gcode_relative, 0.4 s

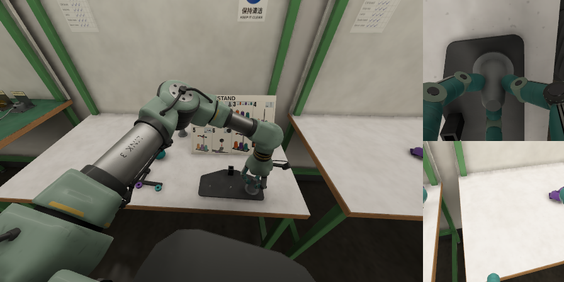R 461 -472 356, 94 -3 -34, -20 -86 -47, 142, tips 0 -82 147, 71 41 147, -71 41 147. L 504 -49 62, 0 0 -100, -83 -55 0, 21, tips 0 18 146, 16 -9 146, -17 -9 147. Base. Head 15 40. Camera 107 19 590, 73 20 -65, 26 -97 0

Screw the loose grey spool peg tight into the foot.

T2 G91 G1 X-0.2 Y-0.1 Z-2.2 A-0.2 B0.2 C-42.0 S6.7
